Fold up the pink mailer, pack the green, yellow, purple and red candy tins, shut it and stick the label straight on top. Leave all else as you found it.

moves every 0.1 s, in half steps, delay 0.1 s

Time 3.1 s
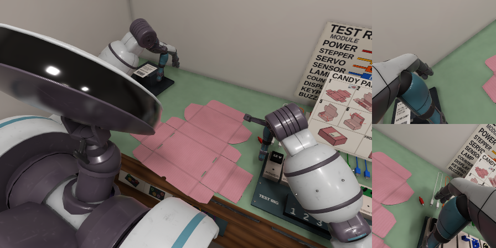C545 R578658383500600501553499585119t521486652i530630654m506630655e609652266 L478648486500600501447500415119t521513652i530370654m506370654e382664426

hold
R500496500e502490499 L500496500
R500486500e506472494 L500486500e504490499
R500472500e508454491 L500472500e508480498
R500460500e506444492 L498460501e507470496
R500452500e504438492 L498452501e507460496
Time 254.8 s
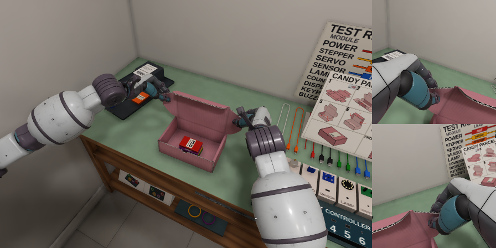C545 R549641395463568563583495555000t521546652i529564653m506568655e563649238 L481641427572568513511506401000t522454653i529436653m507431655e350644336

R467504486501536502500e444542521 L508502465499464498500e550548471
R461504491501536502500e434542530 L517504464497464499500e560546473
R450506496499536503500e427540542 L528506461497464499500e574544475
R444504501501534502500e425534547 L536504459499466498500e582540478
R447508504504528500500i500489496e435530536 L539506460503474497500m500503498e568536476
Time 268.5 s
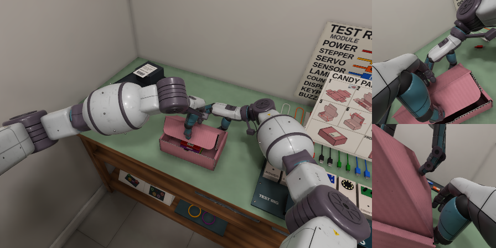C545 R525675420454588511424455547056t521520653i530596655m506596654e574616297 L509651396499600499459499409069t521488653i530399654m505399654e386625363

L506518515498500501500t500496500
Rt501500500
L500504504t501496500i500501500
Lt501493500i500503500m501502500
Rt501500501 L499506503504500498500t501490500i500506500m501503500
L496512495513500495500t501488500i500506500
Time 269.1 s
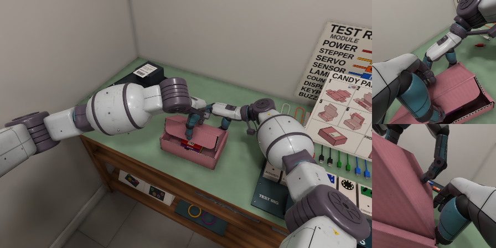C545 R525675420454588510424455547056t521520653i530596655m506596654e574616297 L509653398499600498459498409068t521489653i530401654m506399654e387626363

Rt502500501 L493522488523502488500m500503500
L490528480527502487500t500494500i500501500e456526477
L488528477525500488500t500498500m500501500e459524478
L491522484517500493500t500499500i500499500m500501500e473516483
R500500500500500500500t502501500 L496512495506500498500t500501500
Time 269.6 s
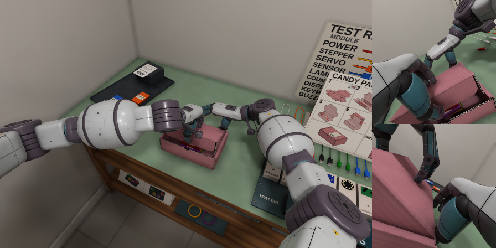C545 R525675420454588510424455547057t521519654i530596655m506596654e574616297 L508658395508598518459520411064t521485653i530402655m506399655e378631358

Rt501501499 Lt500499500m500502500
Lt500499500
Lm500501500
Lt500498500i499500500
Rt501499500
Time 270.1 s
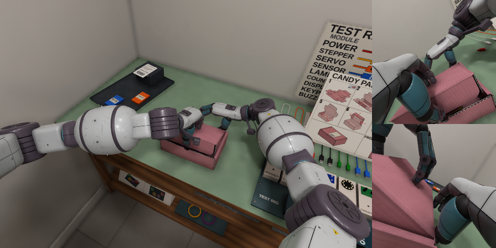C545 R525675420454588510424455547055t521521653i530596655m506596654e574616297 L508658394509598519459521411067t521487653i530402655m506399655e378631357

L500506500
L495510493494500502500t500498500i501500500
L492516486491500504500
L491520484484500509500t500496500i500502500m500504500
L492520481477500512500t500492500i500505500m500506499
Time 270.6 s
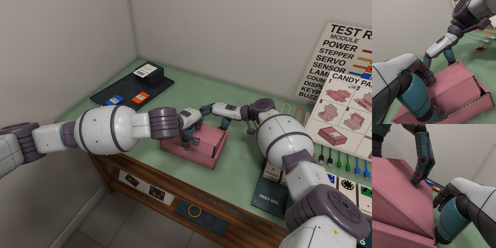C545 R525675420454588510424455547056t522520653i530596655m506596654e574616297 L507660392507599515458517411069t521488653i530400655m506396655e378632357

Rt499500500 L494520485476500510500t500492499m500506499
L493524488480500508500t500491499i500505499
L495520493m500505500
Lt500503501i500497500m500498501
Lt500506501i500494501m500497501
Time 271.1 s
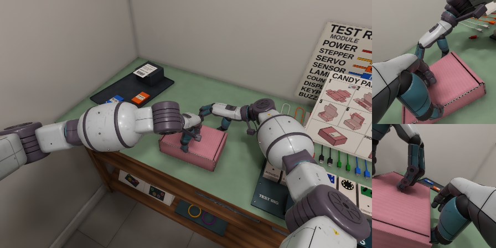C545 R525675420454588510424455547056t521520653i530596655m506596654e574616297 L505664389501600501458501409055t522479653i530404654m506402654e380632358

Li500493501m500496501
Li500494500m500496500
hold
L501502502500500500500m500497500
hold
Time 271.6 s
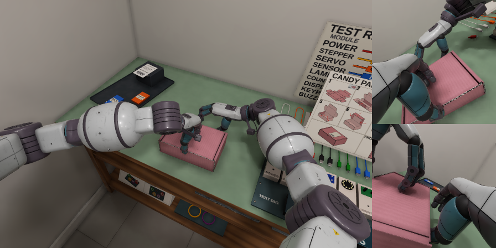C545 R525675420454588510424455547056t521520653i530596655m506596654e574616297 L505664389501600501458501409067t521485654i530397655m506399654e380632358

L500500500i500499500
Li499500500m499498501
Li500502500
Li500503500
L499504503498500501500m500500501
L497506503m500501500
L496506502498498501500
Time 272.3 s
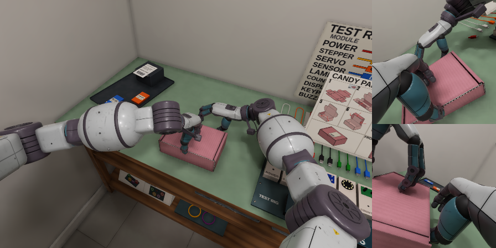C545 R525675420454588510424455547056t521520653i530596655m506596654e574616297 L505663389501600501458501409067t521485654i530399655m506398655e380631358

L498506501
hold
hold
R500474500 L496478502t500498500i500502500m500502500
R502448499t500501500i500498500m500498500 L493450503t500495500i500506500m500506500
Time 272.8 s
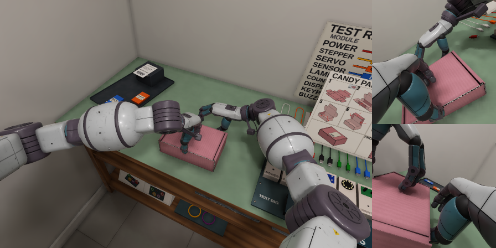C545 R525673420454588510424455547056t521520653i530596655m506596654e575615296 L504662389500600500458500409066t521485654i530399655m505398655e380631358

R505434496498502496500t500505500i500495500m500495500 L485432506t500491500i500509500m500509500
R509438490497502493500t500508500i500491500m500491500 L478434509t500489500i500511500m500511500e489466520
R522438485495504483500t500511500i500490500m500490500 L477434512t500489500i500511500m500511500
R532442478492506475500t500510500m500490500 L479442511t500491500i500505500m500505500
R534448473490506471500t500508500i500495500m500495500 L489466505t500497500i500505500m500505500
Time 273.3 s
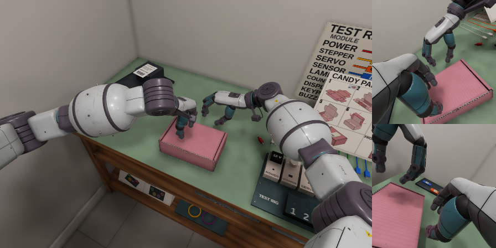C545 R530656416466594508421467551035t522530653i530585655m506585655e586602292 L499644392501600500458500409038t522471654i530413655m506413654e377624362

R532454467492506471500t500502500i500496500m500496500 L496488502t500501500i500501500m500501500
R528460458492506471500t500502500 Lt500497499i500504500m500503500
R524468447490506471500t500502499i500497499m500498499 Lt500498500i500501500
R517476441491506473500t500499500i500499500m500499500 Lt500495499i500503499
R513484443492504475500t500501500i500499500 Lt500499500i500499500
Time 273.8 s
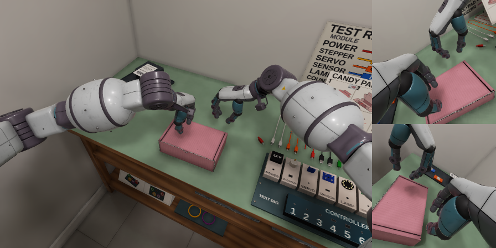C545 R538647404493600503419493558026t522535653i530581654m506581654e598584283 L499643392500600500458500409032t522468653i530417654m506416654e377623363

R508492462494502485500t500506499i500496499m500498500 Li500499500
Rt500500501i501500500m500501500
Rt500499500i500501500m500501500
Rt500497501
Rt500499500
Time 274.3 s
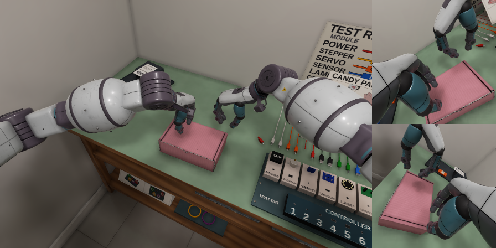C545 R540646399500600500419500559026t521535653i530581654m506581654e600580281 L499643392500600500459500409032t522468653i530416654m506416654e377623363

hold
R499498498
L499500498
hold
R498500501
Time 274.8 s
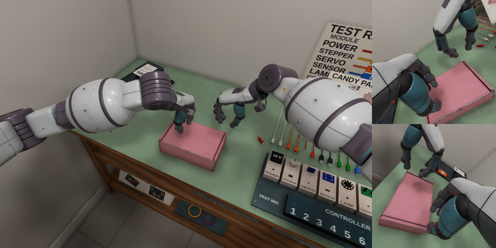C545 R539646399500600500419500559026t521535653i530581654m506581654e600580281 L499643391500600500458500409032t522468653i530416654m506416654e377623363

hold
hold
L501500502
L503498507501500497500
L506496519502498495500
L509494533505496491500
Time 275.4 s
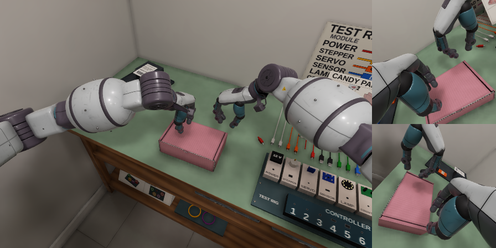C545 R539646399500600500419500559026t521535653i530581654m506581654e600580281 L499643393502600500459501409032t522468653i530416654m506416654e377623363

L513492547507496486500
L512488560510494481500
L509484574512492478500
R500500500 L508480588515490474500e489520485
L502476599519490473500e488524481
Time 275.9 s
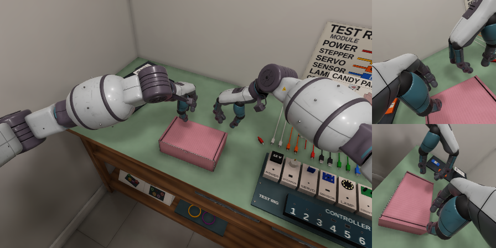C545 R539646399500600500419500559026t521535653i530581654m506581654e600580281 L503639409517598509465514407032t522468653i530416654m506416654e375625361

L495474608523490471500e485524480
L483472617525490472500e483524479
L471472620527490472500e482526477
L459470623532490472500e479528476
L446474622533490476500e481530475
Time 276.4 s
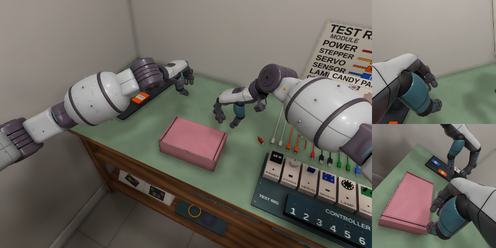C545 R539646399500600500419500559026t521535653i530581654m506581654e600580281 L500630441538587531480541411032t522468653i530416654m506416654e372631356

L436476617535492479500e480530473
L424480611536494481500e482530471
L416488601535496486500
L409496589535496490500
L404504578534498493500
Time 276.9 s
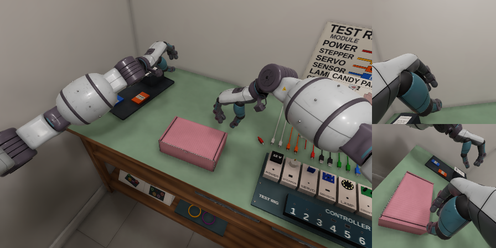C545 R539646399500600500419500559026t521535653i530581654m506581654e600580281 L481624472549567557492568427032t522468653i530416654m506416654e366637350

L402514566531500496500
L403522555529502501500
L405532543528504504500
L410538533524506505500
L416546521518506508500
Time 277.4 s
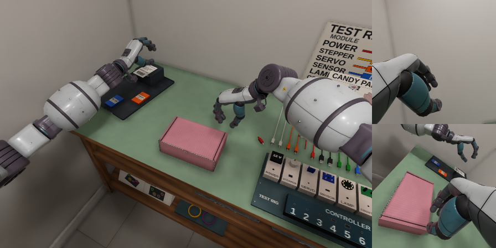C545 R539646399500600500419500559026t521535653i530581654m506581654e600580281 L455628488550550571490584447032t522468653i530416654m506416654e361643342

L421546513515506509500
L427550506513508510500e486514477
L436550502510508509500e492514480
L445550499506508508500e493512483
L453544496503508507500e490510487
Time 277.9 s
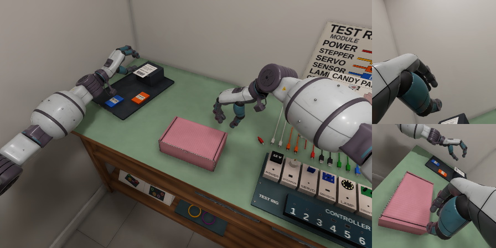C545 R539646399500600500419500559026t521535653i530581654m506581654e600580281 L436641490551546573479589459032t522468653i530416654m506416654e357647337

L461536494503506507500e491506489
L467530494502506506500e492504490
L476520495502504504500e493502494
L486514497e496502495
L496504500e497500499
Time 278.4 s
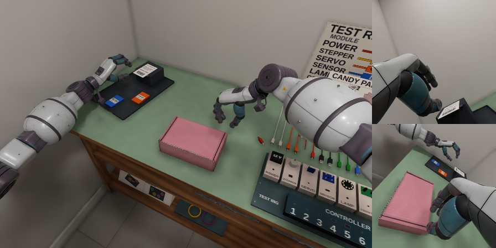C545 R539646399500600500419500559026t521535653i530581654m506581654e600580281 L427649488553547571472588462032t522468653i530416654m506416654e356648334

Le498498501
hold
hold
L511524515501502502500
L520548533t500496500i500502500m500501500
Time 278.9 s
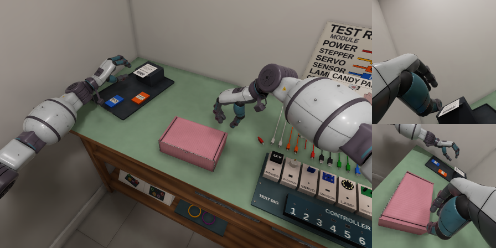C545 R539646399500600500419500559026t521535653i530581654m506581654e600580281 L426650489553547571472588462032t522468653i530416654m506416654e358648335

L526558541t500499500i500501500
L527556541498500501500t500498500i500501500
L526546537t500502500
L525530535
L525516535
